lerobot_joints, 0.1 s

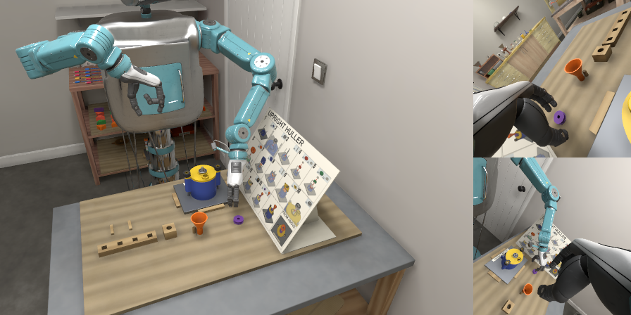R joints 101 27 -77 68 118 -82 -46, 520 -96 450, 0 0 -100, 0 100 0, 25, tips 15 19 124, 15 75 125, 6 43 74. L joints 81 28 -116 77 48 -30 60, 562 141 92, -1 0 -100, -93 37 1, 49, tips 16 -14 124, 24 -79 126, 6 -79 125. Torso joints 414. Base. Camera 1429 -210 881, -77 32 -55, 38 93 1
{"right_j1.pos": 101.2, "right_j2.pos": 27.4, "right_j3.pos": -77.1, "right_j4.pos": 67.9, "right_j5.pos": 117.7, "right_j6.pos": -82.3, "right_j7.pos": -46.2, "right_grip.pos": 26, "right_thumb_x.pos": 14.5, "right_thumb_y.pos": 18.8, "right_thumb_z.pos": 123.9, "right_index_x.pos": 14.8, "right_index_y.pos": 74.7, "right_index_z.pos": 125.3, "right_middle_x.pos": 6.5, "right_middle_y.pos": 43.2, "right_middle_z.pos": 73.9, "left_j1.pos": 81.0, "left_j2.pos": 28.3, "left_j3.pos": -116.0, "left_j4.pos": 77.2, "left_j5.pos": 47.5, "left_j6.pos": -30.1, "left_j7.pos": 60.1, "left_grip.pos": 51, "left_thumb_x.pos": 15.6, "left_thumb_y.pos": -14.4, "left_thumb_z.pos": 124.1, "left_index_x.pos": 24.1, "left_index_y.pos": -78.8, "left_index_z.pos": 125.5, "left_middle_x.pos": 6.1, "left_middle_y.pos": -78.8, "left_middle_z.pos": 125.1, "t1.pos": 413.6, "forward.pos": 0.0, "left.pos": 0.0, "turn_left.pos": 0.0}

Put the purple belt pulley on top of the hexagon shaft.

{"right_j1.pos": 101.4, "right_j2.pos": 27.4, "right_j3.pos": -77.0, "right_j4.pos": 67.8, "right_j5.pos": 117.7, "right_j6.pos": -82.4, "right_j7.pos": -46.3, "right_grip.pos": 26, "right_thumb_x.pos": 14.6, "right_thumb_y.pos": 18.7, "right_thumb_z.pos": 123.9, "right_index_x.pos": 14.8, "right_index_y.pos": 75.1, "right_index_z.pos": 125.3, "right_middle_x.pos": 6.5, "right_middle_y.pos": 43.3, "right_middle_z.pos": 74.1, "left_j1.pos": 77.1, "left_j2.pos": 24.2, "left_j3.pos": -111.7, "left_j4.pos": 72.5, "left_j5.pos": 40.5, "left_j6.pos": -40.3, "left_j7.pos": 75.9, "left_grip.pos": 51, "left_thumb_x.pos": 15.5, "left_thumb_y.pos": -14.6, "left_thumb_z.pos": 124.1, "left_index_x.pos": 24.8, "left_index_y.pos": -79.6, "left_index_z.pos": 125.2, "left_middle_x.pos": 5.4, "left_middle_y.pos": -79.4, "left_middle_z.pos": 125.0, "t1.pos": 412.6, "forward.pos": -0.2, "left.pos": -0.1, "turn_left.pos": 0.0}
